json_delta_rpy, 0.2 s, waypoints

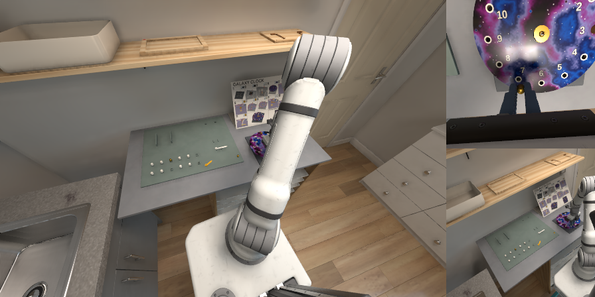R 382 -303 68, 1 0 -100, -8 -100 0, 12. Base. Head -21 50. Camera -5 122 705, 60 -23 -76, -36 -93 0

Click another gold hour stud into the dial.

{"arm": {"position": {"x": -5.6, "y": -31.0, "z": -2.2}, "rotation": {"roll": -0.4, "pitch": 0.1, "yaw": 0.0}, "grip": 0.00}, "base": {"forward": 0.1, "left": 0.0, "turn_left": 0.0}}
